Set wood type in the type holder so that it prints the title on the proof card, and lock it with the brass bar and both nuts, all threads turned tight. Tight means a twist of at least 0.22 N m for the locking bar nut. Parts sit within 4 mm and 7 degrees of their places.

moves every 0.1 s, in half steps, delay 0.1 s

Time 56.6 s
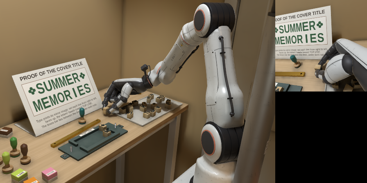C522 R473633532450572452428496570002t522550676i522585678m510562591r486559581l469559573e557526468

R491484483532502468500
R489490480542502459500
R489492482544502459500
R490492485541502461500
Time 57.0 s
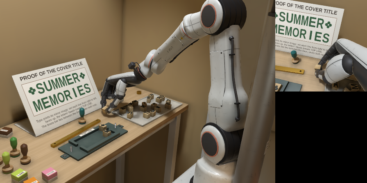C522 R472632530473593477428497569002t522550676i522585678m510563589r486560580l469559573e560520449

R492492486534502469500
R493494492527500476500
R495498493520500481500
R495498493519500483500
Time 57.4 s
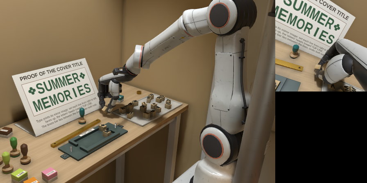C522 R472631529492600497428496569002t522550676i522585678m510563589r486560580l469559573e562518442

R496498491516500484500
R496500491515500486500
R497500494514500487500
R497500494514500487500
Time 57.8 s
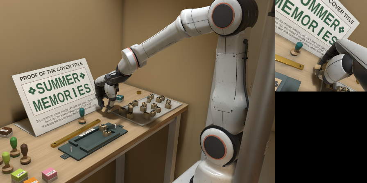C522 R471631528502600507428496569002t522550676i522585678m510563589r486560580l469559573e562518440

R497500494515500486500
R497500494516502484500
R497500494517502482500
R495502493521500480500
